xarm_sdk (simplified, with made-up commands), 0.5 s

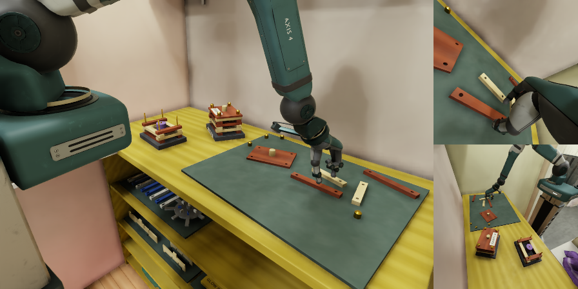R 537 -342 55, -4 -15 -99, 90 -43 3, 24, tips 15 20 124, 15 74 125, 7 44 74. Base. Camera -106 -461 424, 72 55 -42, 60 -80 -1
arm.set_servo_cartesian([537.4, -341.6, 55.2, 178.2, 8.7, 64.4])
arm.set_gripper_position(211)
arm.move_thumb(15.0, 20.0, 124.4)
arm.move_index(14.9, 73.8, 125.2)
arm.move_middle(6.5, 43.9, 73.6)
base.move(0.0, 0.0, 0.0)

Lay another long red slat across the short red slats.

arm.set_servo_cartesian([533.1, -361.7, 54.5, 179.1, 2.4, 54.3])
arm.set_gripper_position(210)
arm.move_thumb(15.2, 19.3, 123.6)
arm.move_index(14.7, 73.7, 125.2)
arm.move_middle(6.5, 43.9, 73.8)
